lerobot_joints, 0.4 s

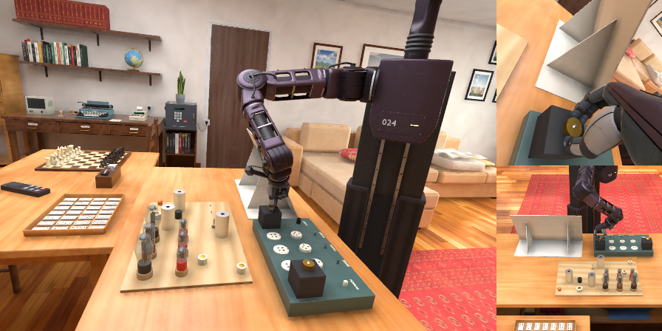R joints 85 61 -129 113 92 -80 -146, 277 -311 909, 0 1 -100, -96 -27 -1, 23, tips 13 21 104, 20 57 105, 5 57 105, -8 33 55, -18 32 49. Torso joints 784. Base. Camera 1006 -31 1259, -85 -44 -28, -48 87 8
{"j1.pos": 84.7, "j2.pos": 61.2, "j3.pos": -129.2, "j4.pos": 112.6, "j5.pos": 91.9, "j6.pos": -80.3, "j7.pos": -145.6, "grip.pos": 29, "thumb_x.pos": 12.5, "thumb_y.pos": 20.8, "thumb_z.pos": 104.3, "index_x.pos": 20.1, "index_y.pos": 57.0, "index_z.pos": 105.1, "middle_x.pos": 5.4, "middle_y.pos": 56.8, "middle_z.pos": 105.2, "ring_x.pos": -8.2, "ring_y.pos": 33.3, "ring_z.pos": 55.3, "little_x.pos": -18.1, "little_y.pos": 32.2, "little_z.pos": 49.5, "t1.pos": 783.6, "forward.pos": 0.0, "left.pos": 0.0, "turn_left.pos": 0.0}

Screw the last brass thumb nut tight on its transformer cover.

{"j1.pos": 87.5, "j2.pos": 58.0, "j3.pos": -134.2, "j4.pos": 116.3, "j5.pos": 85.9, "j6.pos": -81.0, "j7.pos": -149.9, "grip.pos": 21, "thumb_x.pos": 12.7, "thumb_y.pos": 21.4, "thumb_z.pos": 104.4, "index_x.pos": 19.2, "index_y.pos": 55.7, "index_z.pos": 105.3, "middle_x.pos": 5.4, "middle_y.pos": 49.1, "middle_z.pos": 105.2, "ring_x.pos": -8.2, "ring_y.pos": 33.4, "ring_z.pos": 54.8, "little_x.pos": -17.9, "little_y.pos": 32.4, "little_z.pos": 49.1, "t1.pos": 784.0, "forward.pos": 0.0, "left.pos": 0.0, "turn_left.pos": 0.0}
